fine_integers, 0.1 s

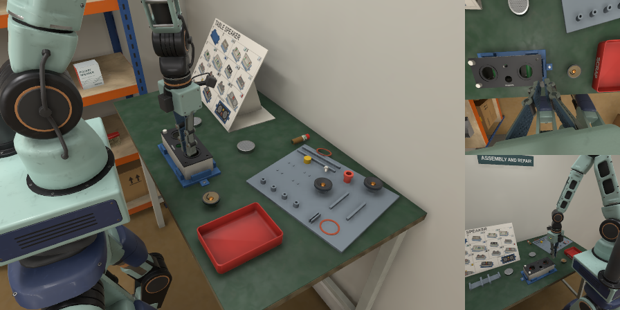R 286 148 127, 1 0 -100, 28 -96 1, 11. Base. Camera 119 -537 635, 31 72 -62, 91 -42 -3
28564,14755,12677,31059,4401,136,1119,0,0,0

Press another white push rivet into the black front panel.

27534,15725,11477,30995,5223,38,0,-5,3,0
